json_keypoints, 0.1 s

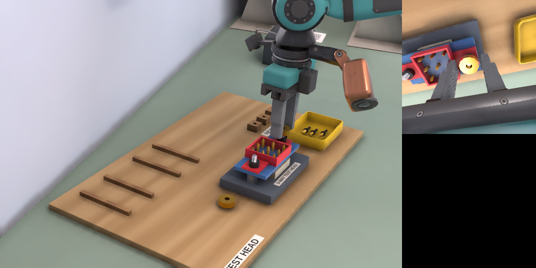R 580 264 89, 0 1 -100, -2 -100 -1, 36. Camera 200 1178 575, 46 -76 -46, -84 -53 5
{"arm": {"points": [579.2, 263.5, 209.1, 580.1, 292.2, 89.3, 578.9, 236.4, 88.9]}}

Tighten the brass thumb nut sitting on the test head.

{"arm": {"points": [580.4, 264.4, 209.5, 572.8, 291.6, 89.6, 586.2, 237.5, 89.4]}}
